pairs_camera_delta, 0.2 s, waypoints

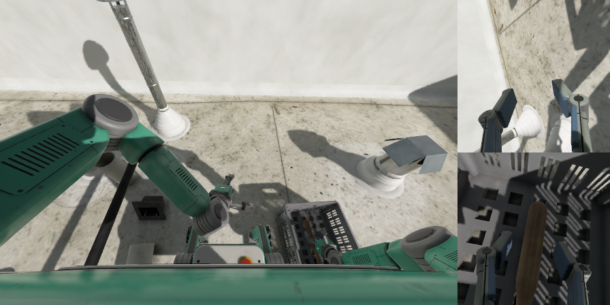R 454 444 828, -3 -4 100, 100 -4 2, 55. L 9 126 608, 26 -22 94, 1 97 23, 50. Base. Head 0 54. Camera 1002, 0 -58 -82

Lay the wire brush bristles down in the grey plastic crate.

R: position x=+0 y=-23 z=-37 rotation rx=+0.0 ry=-0.1 rz=+0.0 | L: position x=+0 y=+0 z=+0 rotation rx=+0.0 ry=+0.0 rz=+0.0 | base forward=+0 left=+0 turn_left=+0.0 | head pan=-0.1 tilt=+0.0
